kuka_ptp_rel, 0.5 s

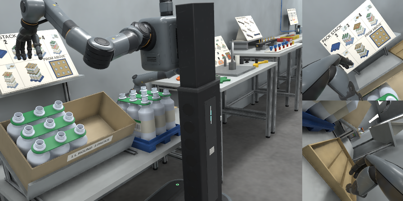R joints 23 27 -28 65 97 -49 -109, 598 -124 82, 43 29 -85, -1 95 32, 25, tips 16 26 124, 25 68 125, 6 68 125, -13 40 67. L joints -40 74 69 120 92 -84 7, 380 529 562, 0 0 -100, -100 0 0, 96, tips 17 13 122, 29 -106 123, 6 -107 125, -18 -107 121. Torso joints 659. Base. Camera -784 1109 669, 64 -72 -28, -76 -64 -9

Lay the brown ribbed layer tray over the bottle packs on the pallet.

R: PTP_REL {A1 5.23, A2 -7.13, A3 3.60, A4 -19.23, A5 3.41, A6 -2.78, A7 -14.48}
R: GRIP(14.5)
R: SET_thumb({thumb_x 0.0, thumb_y 3.0, thumb_z 0.1})
R: SET_index({index_x -0.2, index_y -4.1, index_z 0.4})
R: SET_middle({middle_x 0.0, middle_y -4.9, middle_z 0.1})
L: PTP_REL {A1 -0.01, A2 -0.12, A3 0.13, A4 0.14, A5 0.01, A6 -0.09, A7 0.02}
